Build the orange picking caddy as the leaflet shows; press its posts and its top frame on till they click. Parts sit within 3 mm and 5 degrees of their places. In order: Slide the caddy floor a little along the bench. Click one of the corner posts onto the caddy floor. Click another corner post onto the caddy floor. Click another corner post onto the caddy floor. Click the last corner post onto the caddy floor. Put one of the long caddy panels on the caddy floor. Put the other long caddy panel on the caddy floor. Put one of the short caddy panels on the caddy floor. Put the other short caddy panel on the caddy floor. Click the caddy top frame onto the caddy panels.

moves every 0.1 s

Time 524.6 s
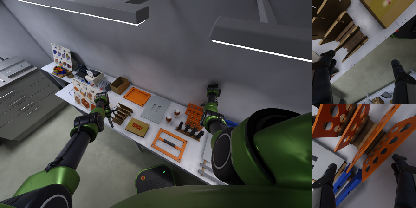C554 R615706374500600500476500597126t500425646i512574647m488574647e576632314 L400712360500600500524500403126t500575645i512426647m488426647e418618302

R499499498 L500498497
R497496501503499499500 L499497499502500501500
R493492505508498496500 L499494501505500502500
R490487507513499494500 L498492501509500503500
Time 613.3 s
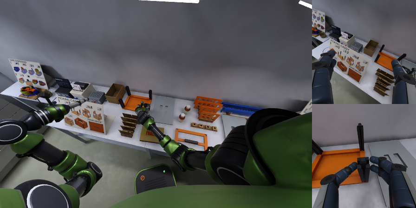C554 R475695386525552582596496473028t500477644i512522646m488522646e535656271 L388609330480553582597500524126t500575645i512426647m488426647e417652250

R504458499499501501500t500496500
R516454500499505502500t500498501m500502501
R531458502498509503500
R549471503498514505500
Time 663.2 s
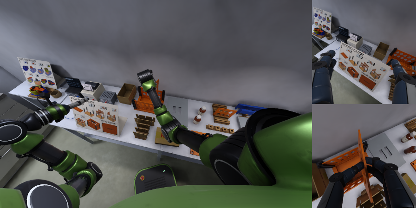C554 R489650402542583537580486441000t500493643i512508646m488508646e521640303 L388609330480553582597500524126t500575645i512426647m488426647e417652250

R435499516500485501500
R436499516501485501500
R438498516501485501500
R443498514501486501500
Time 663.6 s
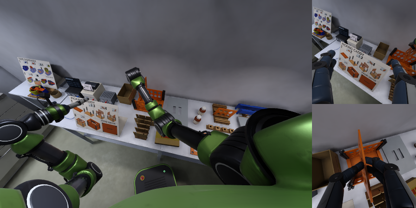C554 R467650408535583544589486456000t500493644i512508645m488508646e512632308 L388609330480553582597500524126t500575645i512426647m488426647e417652250

R450498513500487501500
R460499510500490501500
R470499508500492501500
R482502504
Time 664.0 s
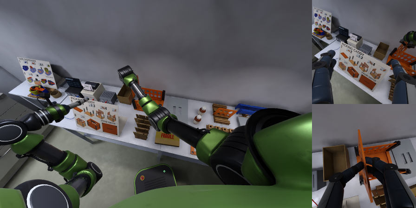C554 R452650412529583548593486467000t500493644i512508645m488508646e505624313 L388609330480553582597500524126t500575645i512426647m488426647e417652250

R493504502
R500506500
R502504499
Rt500528482m500473484
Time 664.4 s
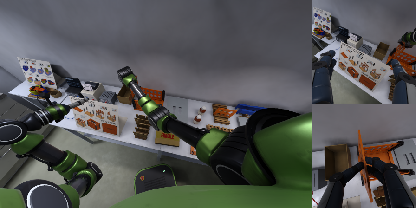C554 R451652412528583548594487468000t500493644i512508645m488508646e504623313 L388609330480553582597500524126t500575645i512426647m488426647e417652250

hold
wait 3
R503499499
hold
R503499499
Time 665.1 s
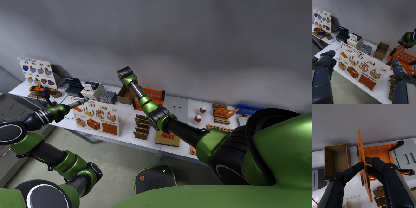C554 R451653412528583548594487468000t500493644i512508645m488508646e504623313 L388609330480553582597500524126t500575645i512426647m488426647e417652250

hold
hold
R502501500501500499500
R502503501501500498500
R501505501501500498500
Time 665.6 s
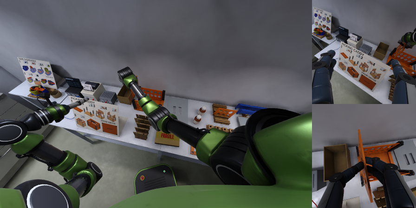C554 R452653412529582549594486468000t500493644i512508645m488508646e504623313 L388609330480553582597500524126t500575645i512426647m488426647e417652250

R501505500
R501506499
R502508499
R502509499
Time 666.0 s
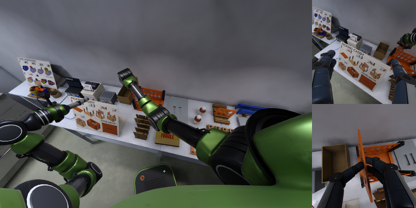C554 R451656413530582549593485468000t500493644i512508645m488508646e504623313 L388609330480553582597500524126t500575645i512426647m488426647e417652250

R502510499
R501511499
R501513499
R501519499
